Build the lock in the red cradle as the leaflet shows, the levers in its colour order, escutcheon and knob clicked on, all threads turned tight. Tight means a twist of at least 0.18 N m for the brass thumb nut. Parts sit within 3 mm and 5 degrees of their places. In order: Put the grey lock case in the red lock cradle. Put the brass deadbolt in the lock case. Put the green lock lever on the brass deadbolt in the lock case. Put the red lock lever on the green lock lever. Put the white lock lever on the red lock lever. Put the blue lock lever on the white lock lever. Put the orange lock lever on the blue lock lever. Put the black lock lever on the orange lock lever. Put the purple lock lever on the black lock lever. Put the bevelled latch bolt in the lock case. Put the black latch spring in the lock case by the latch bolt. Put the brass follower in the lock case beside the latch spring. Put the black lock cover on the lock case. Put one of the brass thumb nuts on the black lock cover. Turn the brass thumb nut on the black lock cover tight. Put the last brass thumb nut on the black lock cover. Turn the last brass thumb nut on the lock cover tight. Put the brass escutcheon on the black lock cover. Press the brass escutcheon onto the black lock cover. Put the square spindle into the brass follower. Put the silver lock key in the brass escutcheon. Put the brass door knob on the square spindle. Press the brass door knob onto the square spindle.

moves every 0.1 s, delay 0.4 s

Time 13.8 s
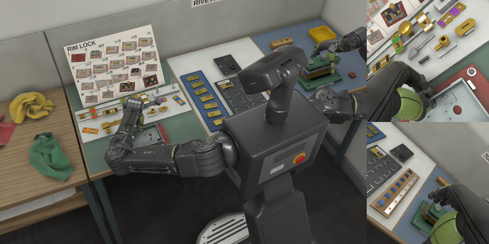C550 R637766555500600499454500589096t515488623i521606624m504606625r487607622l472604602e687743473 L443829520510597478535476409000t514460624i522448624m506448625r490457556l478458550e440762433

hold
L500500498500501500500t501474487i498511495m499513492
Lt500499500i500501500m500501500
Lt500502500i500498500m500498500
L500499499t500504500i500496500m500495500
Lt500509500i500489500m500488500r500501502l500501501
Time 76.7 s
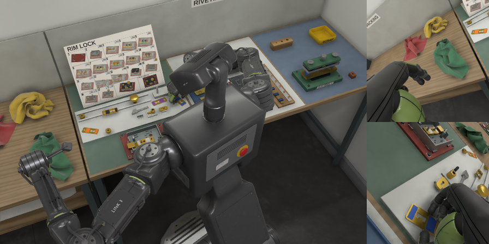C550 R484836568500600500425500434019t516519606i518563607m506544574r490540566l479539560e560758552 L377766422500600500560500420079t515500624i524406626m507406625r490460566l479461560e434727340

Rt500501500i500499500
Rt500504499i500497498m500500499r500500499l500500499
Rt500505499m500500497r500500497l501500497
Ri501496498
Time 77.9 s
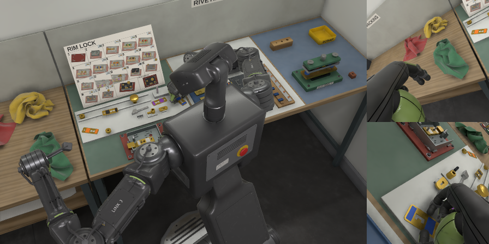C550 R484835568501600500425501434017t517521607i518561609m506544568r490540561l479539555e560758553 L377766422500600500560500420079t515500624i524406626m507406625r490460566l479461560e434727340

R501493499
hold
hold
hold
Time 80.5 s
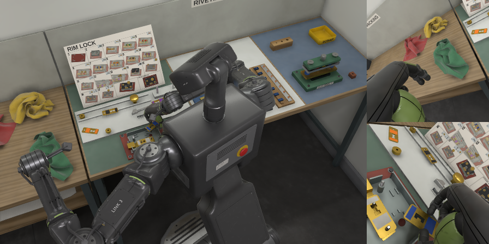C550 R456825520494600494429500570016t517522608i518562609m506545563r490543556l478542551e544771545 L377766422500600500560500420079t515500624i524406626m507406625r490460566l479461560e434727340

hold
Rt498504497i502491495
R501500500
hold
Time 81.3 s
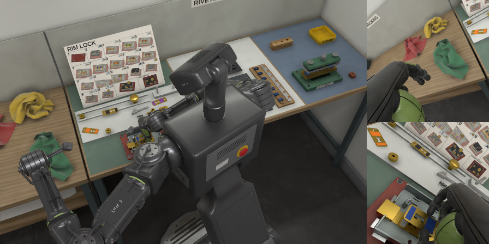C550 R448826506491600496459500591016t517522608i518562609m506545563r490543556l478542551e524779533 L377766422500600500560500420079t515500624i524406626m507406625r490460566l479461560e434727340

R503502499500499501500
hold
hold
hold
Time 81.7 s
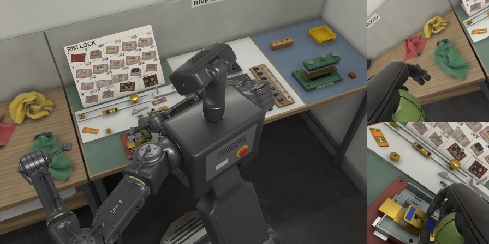C550 R449827506490599496457499591016t516522608i518562609m506545563r490543556l478542551e525779533 L377766422500600500560500420079t515500624i524406626m507406625r490460566l479461560e434727340

R502500499500503501500
R502500499500505501500
hold
R501500500
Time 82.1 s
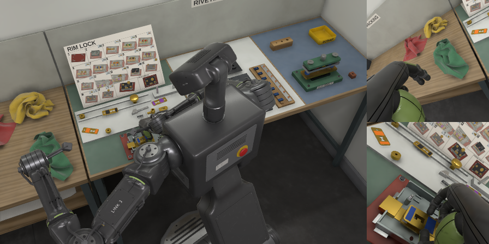C550 R449828506489599496457499590016t516522608i518562609m506545563r490543556l478542551e526780533 L377766422500600500560500420079t515500624i524406626m507406625r490460566l479461560e434727340

R501501500
R501501500
R501502500501501499500
R501502500
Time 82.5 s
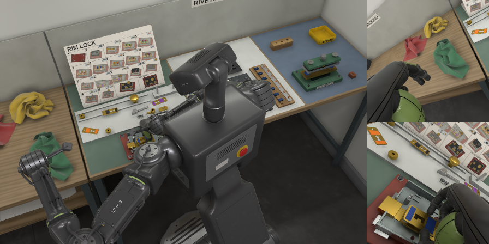C550 R449828505489599496461499592016t516522608i518562609m506545563r490543556l478542551e526781532 L377766422500600500560500420079t515500624i524406626m507406625r490460566l479461560e434727340

hold
hold
R501499500
hold
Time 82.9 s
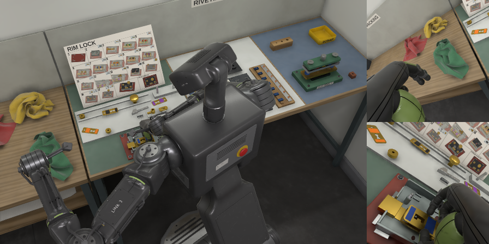C550 R449829505490599497462498592016t516522608i518562609m506545563r490543556l478542551e525781532 L377766422500600500560500420079t515500624i524406626m507406625r490460566l479461560e434727340

hold
R502499501
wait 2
Rt499503498i501493497
Rt499501499i500498499
Rt500499500i500501500
Rt500496500i500503500
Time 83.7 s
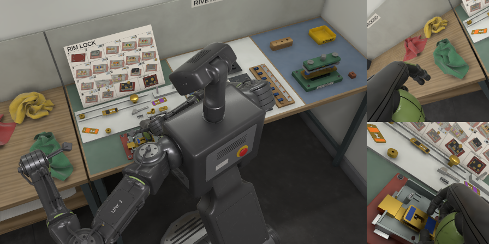C550 R449829506490599497462498592016t516522608i518562609m506545563r490543556l478542551e525781532 L377766422500600500560500420079t515500624i524406626m507406625r490460566l479461560e434727340

Rt499494500i499506500
Rt498493500i499511499m500499505r500500503l501498503
R501498499t497494500m500498507r500499504l500499503
R501496499t498496500i499505499m500499509r500498507l500499504
R501494499t500498499m500500506r500499504
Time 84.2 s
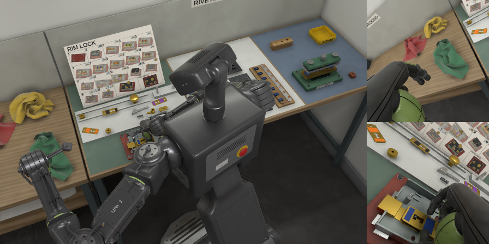C550 R449829506490599497462498592018t516521608i518563609m506545563r490543556l478542551e525781532 L377766422500600500560500420079t515500624i524406626m507406625r490460566l479461560e434727340

R501493500t502503499m500501504r500501503l501498504
R501493500t503507499m500501503r500500502
R501494500m500500502r500500502l501499503
R501496500
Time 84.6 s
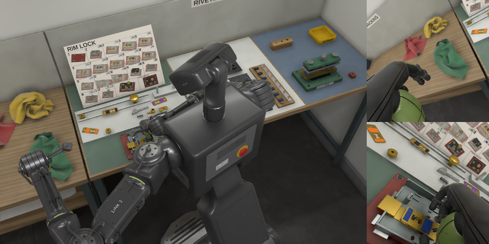C550 R450829506490599497462499592029t514514608i517573608m506543569r490541560l478541554e525781532 L377766422500600500560500420079t515500624i524406626m507406625r490460566l479461560e434727340

Rt500502500r500500501
Rr500499501l500500501
hold
Rr500499501
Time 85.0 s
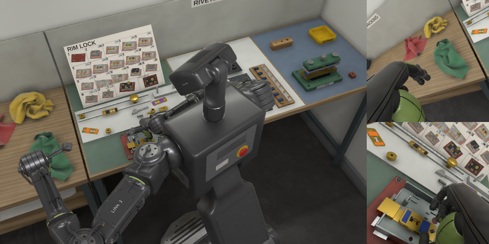C550 R449826506490599497462498592024t517520607i516573608m506544574r490541564l479539559e525780532 L377766422500600500560500420079t515500624i524406626m507406625r490460566l479461560e434727340

Lt500501500i499499500m499506499
Lt500505500i496495500m498526491
Lt500509500i493491499m499541473
Lt500510499i493491498m500541460
Li497494499m500525461
Li498496499m500510477
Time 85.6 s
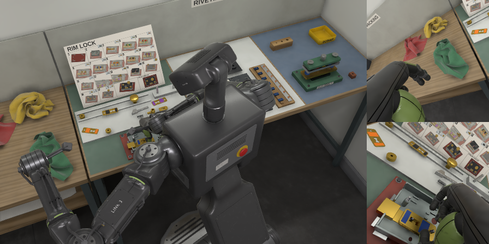C550 R449826506490599497462498592022t516521607i516573608m506543574r490540566l478539560e525780532 L377766422500600500560500420077t515502624i522404626m506415623r490460566l479461560e434727340

Li498499500m501502489
Lm501500495
R501497500 L502498502t500490501i498505501
R501486500 L502496511500501500500t500484500i499512501
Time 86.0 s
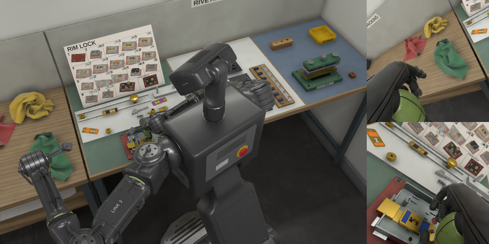C550 R449826506490599497462498592022t516521607i516573608m506543574r490540566l478539560e525780532 L377766422500600500560500420071t515511623i517394624m506456579r490460566l479461560e434727340

R502473501500499499500e493488506 L503495523500503500500t500485499i500512501
R505462506e496481512 L504496536500505500500t500489493
R510455514500499499500e502479516 L506497547500507500500t501489486i500509490
R518459525500498499500e516480521 L506497552500508501500t501490485i500510486
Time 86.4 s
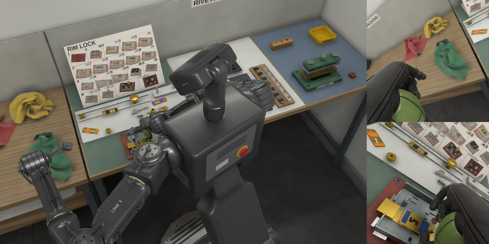C550 R449824506489599497461498592022t516521607i516573608m506543574r490540566l478539560e524780533 L377766424500600500560500420059t515503624i515401626m507456574r490460566l479461560e432727341

R526469535501498499500e530481525 L507498552500508501500t500494491i501511483
R530479540501498499500 L507498551500508500500t500496495i501507491
R532486542500497499500 L507498551500509500500t500496498i500500503m500500499r500500499l500500499
R532489543 L506498551501509501500t500498498i500502499m499500500r499500500l500499500
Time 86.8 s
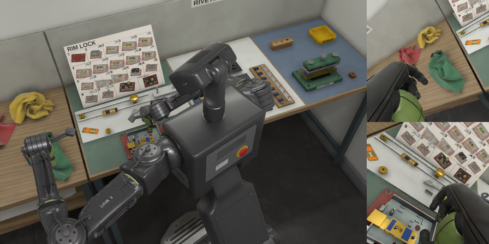C550 R453807512491600497459499591022t516521607i516573608m506543574r490540566l478539560e527771540 L378765443500600500552500414035t516487612i515417618m507456574r490460566l479461560e417729352

R532490543500498499500e549483513 L506499550501509501500t500498499i501503496l500500499
R534490541501497499500e551481510 L506498550501509500500t501495499i502508493m500500497r500500498l500500498
R537489539501497499500e553482505 L506498551500509500500t501499499i500497500m500501500r501500500l500501500e482505550
R540488535500498499500e553482500 L506498551500510501500i500498501m500500501l500500501
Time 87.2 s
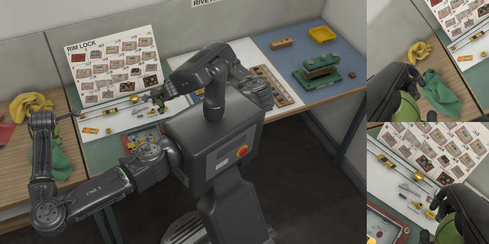C550 R466800531492600497456499590022t516521607i516573608m506543574r490540566l478539560e546765549 L380765466500600500540500408029t516482607i515422613m506456574r490460566l479461559e402734371

R543486532500498499500 L506498551501510501500t500502500m500500502r500500501
R545486528500497499500 L507503550501509500500i500501499
R547486524500497499500 L506510548501509500500
R549485520501498499500 L505522542501510501500
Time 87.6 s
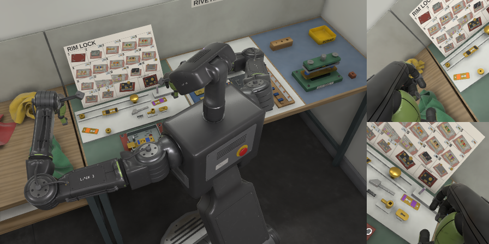C550 R479796547494600498453499588022t516521607i516573608m506543574r490540566l478539560e564759552 L381765486501600500528499404024t517480606i517425608m506457573r490460565l478461559e394736387

R549484517501498499500 L504533534501509501500
R550483513500497499500 L503542524501509500500
R551483510500497499500 L502547517501509500500
R551483507500498499500 L501549512501508500500
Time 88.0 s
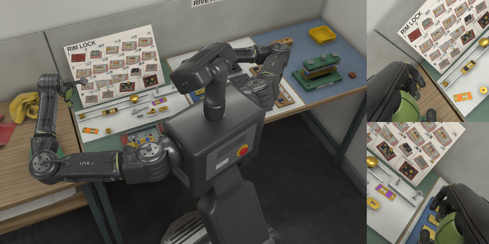C550 R502789561496600498449499586022t516521607i516573608m506543574r490540566l478539560e594747546 L383770511501600500511500401026t516481606i516425607m506456574r490460566l478461560e391740413

R551483505500498499500 L500550508501508500500e506521509
R552483503501498499500 L500551505501508500500e506519509
R552483501501498499500e529476452 L500551503501507501500
R552483500500498499500e524482452 L500551501500506501500
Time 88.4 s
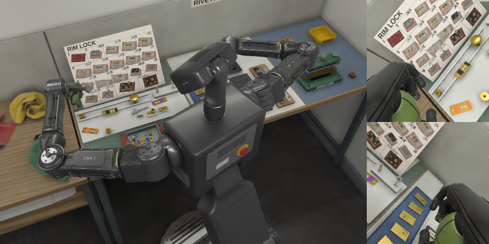C550 R521783566497600499446499584022t516521607i516573608m506543574r490540566l478539560e610739536 L384788519501600500499500400026t516481606i516425607m506456574r490460566l478461560e392746420

R552482501500498499500 L500549500500505500500
R552482501500497499500 L500540500
R550484500 L500529499
R541486499500498499500 L500514499
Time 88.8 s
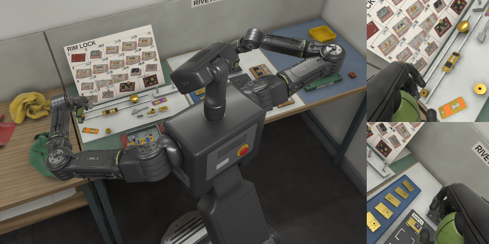C550 R547775568498600500443499582022t516521607i516573608m506543574r490540566l478539560e629725511 L384814522500600500486500401026t516481606i516425607m506456574r490460566l478461560e396758425

R530489499 L500504499
R516494499
R505498499
hold
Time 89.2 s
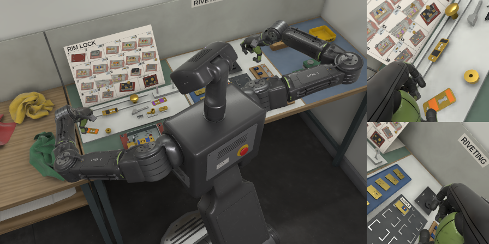C550 R566769569499600500441500581022t516521607i516573608m506543574r490540566l478539560e634721496 L385827522501600500484500401026t516481606i516425607m506456574r490460566l478461560e399764427

hold
hold
hold
R500498498 L499498498
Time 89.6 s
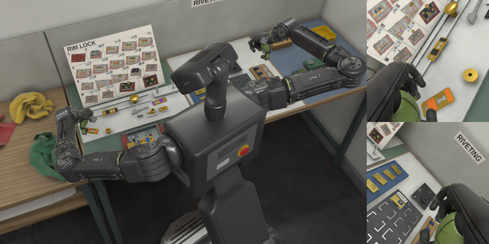C550 R572767570499600500440500580022t516521607i516573608m506543574r490540566l478539560e635720491 L384828522501600500484500401026t516481606i516425607m506456574r490460566l478461560e399764428

R499498497 L499498498
hold
hold
hold
L499505499
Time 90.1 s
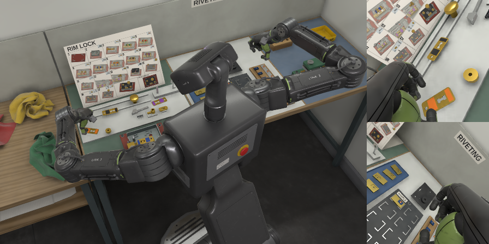C550 R572767569500600500440500580022t516521607i516573608m506543574r490540566l478539560e635720491 L384827522500600500484500401026t516481606i516425607m506456574r490460566l478461560e399764427

L498512500499500501500
L498515500
L498515500499499501500
L499513500
L500510499
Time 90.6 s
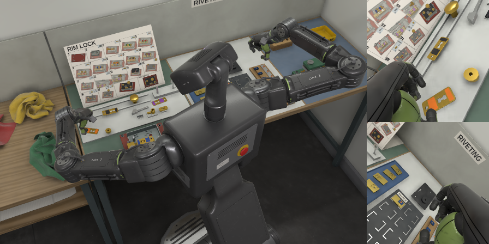C550 R572767569500600500440500580022t516521607i516573608m506543574r490540566l478539560e635720491 L384829521500600500484500401026t516481606i516425607m506456574r490460566l478461560e400765429

hold
L500501499
Lt500495500i500504501
hold
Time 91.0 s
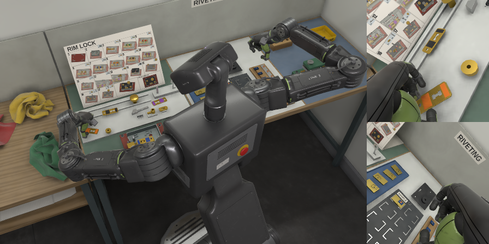C550 R572767569500600500440500580022t516521607i516573608m506543574r490540566l478539560e635720491 L383836522499600498485498401026t516481606i516425607m506456574r490460566l478461560e401768431

Li501504501
Li501505500
Li501505500
Lt501498500i500505500
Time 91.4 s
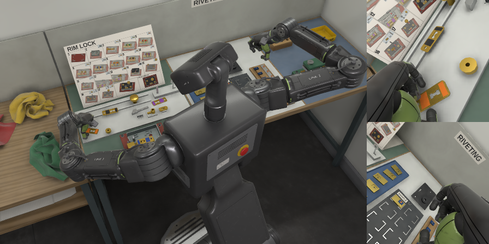C550 R572767569500600500440500580022t516521607i516573608m506543574r490540566l478539560e635720491 L383836522499600499485499401023t516479606i516426607m506456574r490460566l478461560e402768431

Lt501498500i500505500
Lt501497500i500505500
Lt500497500
Lt500501500i500501500
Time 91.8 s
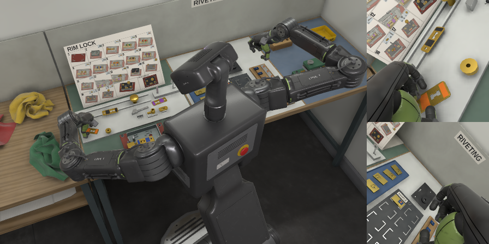C550 R572767569500600500440500580022t516521607i516573608m506543574r490540566l478539560e635720491 L383836522499600499485499401018t516476606i517430608m506456574r490460566l478461560e402768431

Lt500499499i500503499m500500499r500500499l501500499
Lt500498498m500500497r500500497l501500497
Lt500496499i500504499
Li501504499m500500497r500500497
Lm500500497r500500497l500500498
L500497498m500500497l500500498
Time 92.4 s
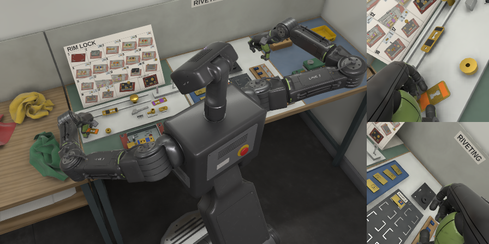C550 R572767569500600500440500580022t516521607i516573608m506543574r490540566l478539560e635720491 L383836522499600499485499401015t517475606i517434607m506456574r490460565l479461559e402768431

L500493498m500500497r500500497l501499498
L500490499m500500497l501499498
L500489499
L500489499m500500497r500499498l500499498
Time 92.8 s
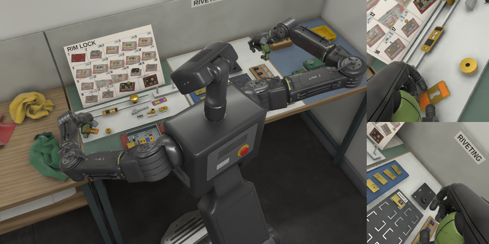C550 R572767569500600500440500580022t516521607i516573608m506543574r490540566l478539560e635720491 L383836522499600499485498401014t517474607i518433608m506456570r490460562l479461556e401768431

L500489499
L500492499
Lm500499499r499499499
hold
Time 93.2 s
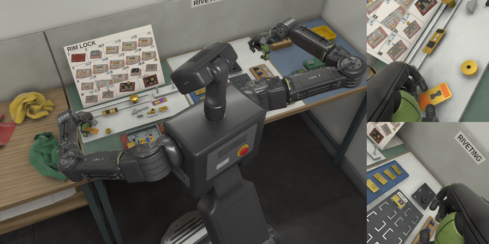C550 R572767569500600500440500580022t516521607i516573608m506543574r490540566l478539560e635720491 L383833522499600498485498401014t517474607i518434608m506456567r490460559l479460554e401767430

hold
hold
hold
L500499500
